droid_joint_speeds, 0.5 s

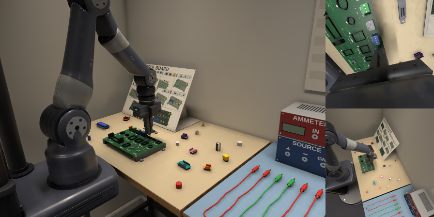R joints -6 26 110 0 43 -83, 403 39 907, 0 0 -100, 100 0 0, 4. Torso joints 501. Base. Camera -193 -690 1315, 65 69 -32, 72 -69 -4

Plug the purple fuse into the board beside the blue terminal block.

[0.00, 0.02, 0.01, 0.00, -0.03, 0.00, 1.00, 0.000, 0.000, 0.000, 0.000]
